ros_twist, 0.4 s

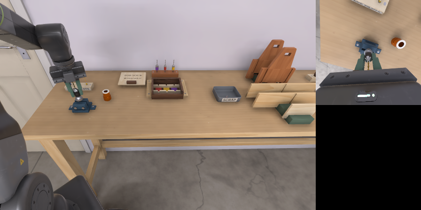R 424 -261 948, 0 0 -100, -28 -96 0, 21. Base. Camera -192 -136 1362, 54 -51 -67, -68 -73 1

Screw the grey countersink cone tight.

twist: {linear: {x: 0.001, y: 0.000, z: 0.000}, angular: {x: -0.01, y: -0.02, z: 0.00}}
gripper: {position: 0.042}
cmd_vel: {linear: {x: 0.000, y: 0.000}, angular: {z: 0.000}}
